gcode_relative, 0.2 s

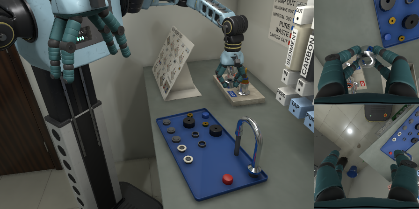R 366 -187 445, 0 0 -100, 0 100 0, 112, tips 19 -66 131, 19 66 131, -19 66 131, -19 -66 131. L 396 402 158, 0 -1 -100, -82 -57 0, 25, tips 19 21 130, 19 -20 130, -19 -21 130, -19 21 130. Base. Camera 717 -435 586, -56 66 -51, 79 61 -7

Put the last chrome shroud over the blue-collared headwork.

T1 G91 G1 X0.1 Y0.3 Z0.0
T2 G91 G1 X-1.2 Y54.5 Z11.5 A0.3 B0.0 C1.4 S10.4
